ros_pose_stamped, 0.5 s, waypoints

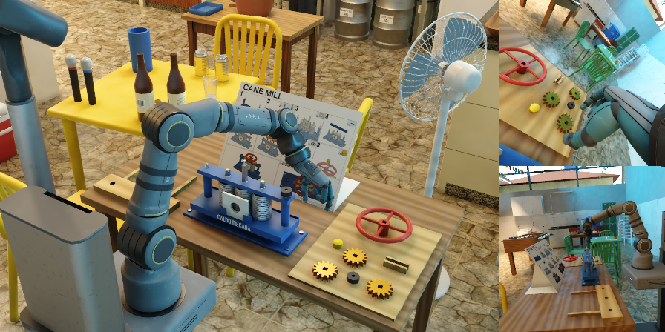R 418 -236 166, 1 0 -100, -15 -99 0, 34, tips 12 7 104, 12 71 105, 5 37 62. Base. Camera -652 -720 985, 72 46 -52, 53 -85 0
pose: {position: {x: 0.4178, y: -0.2360, z: 0.1658}, orientation: {x: -0.997, y: 0.076, z: -0.004, w: 0.002}}
gripper: {position: 0.0340}
thumb: {thumb_x: 0.0122, thumb_y: 0.0072, thumb_z: 0.1043}
index: {index_x: 0.0123, index_y: 0.0712, index_z: 0.1054}
middle: {middle_x: 0.0052, middle_y: 0.0366, middle_z: 0.0623}
base: {forward: 0.0000, left: 0.0000, turn_left: 0.000}

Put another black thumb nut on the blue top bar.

pose: {position: {x: 0.3775, y: -0.3650, z: 0.0530}, orientation: {x: -1.000, y: -0.002, z: 0.002, w: 0.002}}
gripper: {position: 0.0338}
thumb: {thumb_x: 0.0121, thumb_y: 0.0075, thumb_z: 0.1042}
index: {index_x: 0.0126, index_y: 0.0719, index_z: 0.1054}
middle: {middle_x: 0.0052, middle_y: 0.0366, middle_z: 0.0624}
base: {forward: 0.0001, left: -0.0001, turn_left: -0.001}
